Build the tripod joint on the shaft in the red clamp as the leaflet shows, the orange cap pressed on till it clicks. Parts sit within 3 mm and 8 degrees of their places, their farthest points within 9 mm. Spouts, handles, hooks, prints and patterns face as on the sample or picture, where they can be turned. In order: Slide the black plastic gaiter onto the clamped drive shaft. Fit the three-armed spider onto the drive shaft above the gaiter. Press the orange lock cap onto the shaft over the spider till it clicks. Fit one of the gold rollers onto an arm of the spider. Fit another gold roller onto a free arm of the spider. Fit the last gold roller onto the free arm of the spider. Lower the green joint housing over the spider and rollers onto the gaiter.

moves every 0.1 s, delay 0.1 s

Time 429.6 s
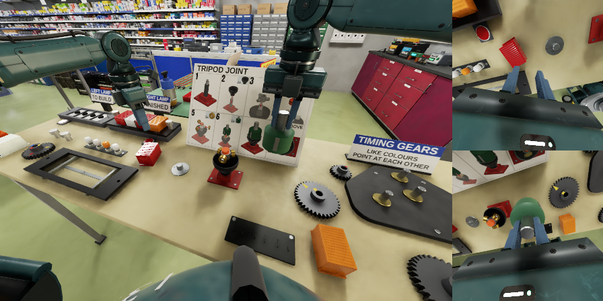C539 R532549335501600500594499465025e588500287 L434563361501600501569500427035e395515296

R436505512501498500500e442504518
R449506510501498500500e453506512
R465505507e466506507
R483501504e483503503
Re495500501
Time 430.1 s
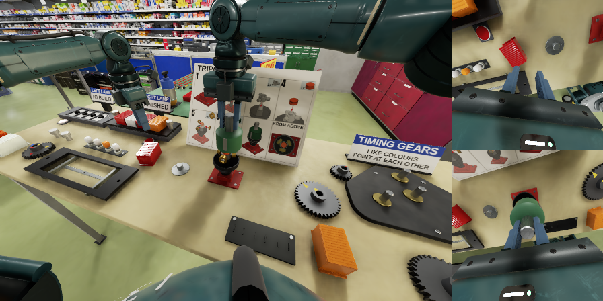C539 R503552340501600500595500468025e562502296 L434563361501600501569500427035e395515296

R501496501
hold
hold
hold
hold
R501497499
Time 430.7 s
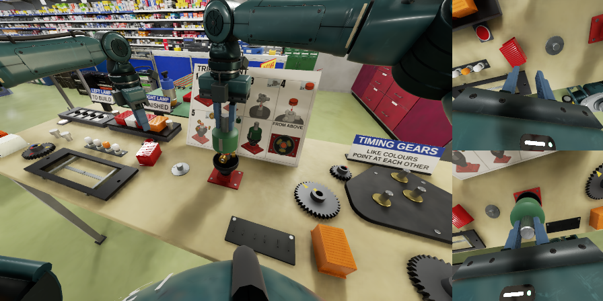C539 R500553341500600500595500468025e561503296 L434564361501600501569500427035e395515296

R502497499
hold
hold
hold
R500507499
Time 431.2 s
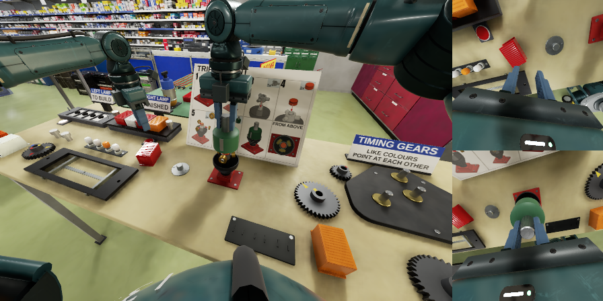C539 R501553341500600500595500468025e561503296 L434564361501600501569500427035e395515296

R500516499
R500520499
R500516499
R500508499
hold
